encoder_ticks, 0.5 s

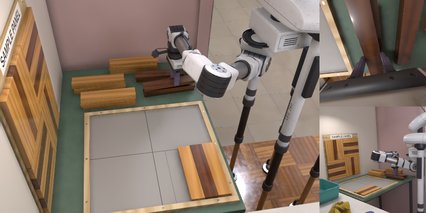R joints -43 107 81 137 -108 -83 -94, 519 -151 71, 0 0 -100, -1 -100 0, 44. Torso joints 536. Base. Camera 904 984 977, -20 -72 -67, -96 27 0
1554,3266,2975,3612,821,1105,981,44,536,0,0,2048

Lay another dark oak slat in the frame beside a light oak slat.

1335,3260,2969,3590,795,1077,978,35,537,0,0,2048
